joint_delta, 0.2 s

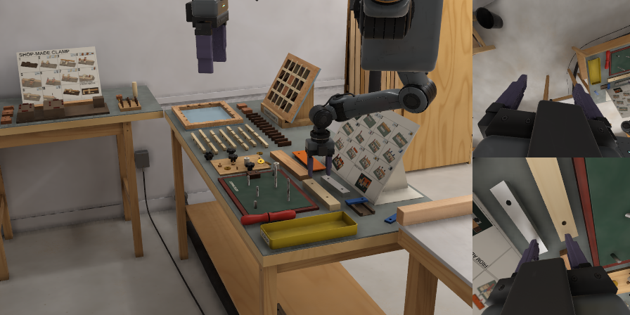R joints -26 3 27 99 -47 -71 -87, 223 -379 52, 0 0 -100, 95 32 0, 54. L joints 0 135 4 111 -74 43 119, 371 466 632, 0 0 -100, 0 -100 0, 94. Torso joints 781. Base. Camera 62 1597 883, 21 -91 -36, -98 -22 -2

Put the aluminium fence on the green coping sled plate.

R458522491514469539466500
